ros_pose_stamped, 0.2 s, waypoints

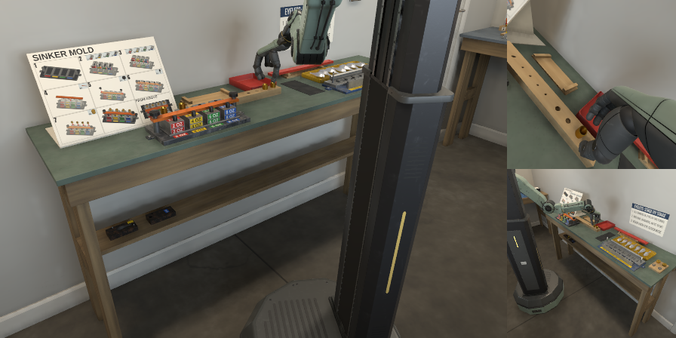R 110 -704 939, 2 -2 -100, 71 -71 3, 43, tips 20 25 148, 30 87 150, 8 87 150, -13 48 80. Base. Camera 336 900 1420, -9 -87 -49, -99 11 -1
pose: {position: {x: 0.1101, y: -0.7038, z: 0.9395}, orientation: {x: 0.924, y: 0.382, z: 0.004, w: 0.014}}
gripper: {position: 0.0429}
thumb: {thumb_x: 0.0196, thumb_y: 0.0252, thumb_z: 0.1484}
index: {index_x: 0.0304, index_y: 0.0871, index_z: 0.1496}
middle: {middle_x: 0.0079, middle_y: 0.0875, middle_z: 0.1501}
ring: {ring_x: -0.0135, ring_y: 0.0482, ring_z: 0.0795}
base: {forward: 0.0000, left: 0.0000, turn_left: 0.000}

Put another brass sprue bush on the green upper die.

pose: {position: {x: 0.1148, y: -0.7039, z: 0.9282}, orientation: {x: 0.924, y: 0.382, z: 0.004, w: 0.014}}
gripper: {position: 0.0394}
thumb: {thumb_x: 0.0196, thumb_y: 0.0282, thumb_z: 0.1484}
index: {index_x: 0.0304, index_y: 0.0846, index_z: 0.1496}
middle: {middle_x: 0.0079, middle_y: 0.0835, middle_z: 0.1491}
ring: {ring_x: -0.0135, ring_y: 0.0481, ring_z: 0.0798}
base: {forward: 0.0002, left: 0.0000, turn_left: 0.000}
